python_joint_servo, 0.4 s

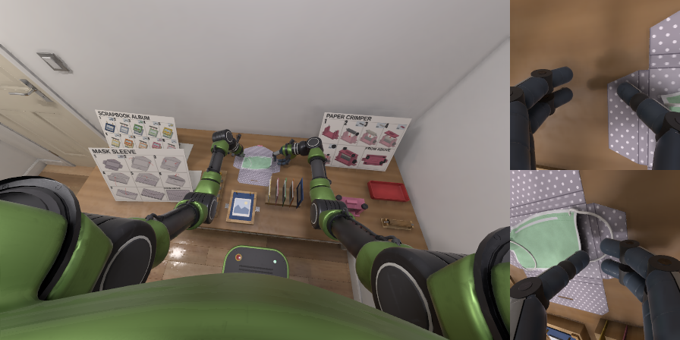R joints 0 25 59 65 -80 89, 638 -68 47, 6 40 -91, -14 -90 -41, 10, tips 0 -14 146, 12 14 147, -12 13 147. L joints -1 22 69 26 -79 69, 679 194 28, 39 23 -89, -16 -94 -31, 44, tips 0 31 146, 12 -30 147, -12 -30 147. Torso joints 672. Base. Head 6 60. Camera 99 6 861, 50 5 -87, 10 -99 0
right.servo_j([0.000, 0.443, 1.038, 1.126, -1.391, 1.555])
right.gripper.move(0.010)
right.move_thumb(0.000, -0.014, 0.146)
right.move_index(0.012, 0.014, 0.147)
right.move_middle(-0.012, 0.013, 0.147)
left.servo_j([-0.022, 0.390, 1.198, 0.446, -1.376, 1.206])
left.gripper.move(0.044)
left.move_thumb(0.000, 0.031, 0.146)
left.move_index(0.012, -0.030, 0.147)
left.move_middle(-0.012, -0.030, 0.147)
torso.move(0.672)
base.move(0.000, 0.000, 0.000)
head.move(0.103, 1.048)

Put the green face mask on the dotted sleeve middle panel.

right.servo_j([0.024, 0.519, 0.847, 1.166, -1.411, 1.414])
right.gripper.move(0.011)
right.move_index(0.012, 0.013, 0.147)
right.move_middle(-0.012, 0.013, 0.146)
left.servo_j([-0.026, 0.392, 1.182, 0.438, -1.368, 1.204])
left.gripper.move(0.050)
left.move_thumb(0.000, 0.037, 0.147)
left.move_index(0.012, -0.030, 0.146)
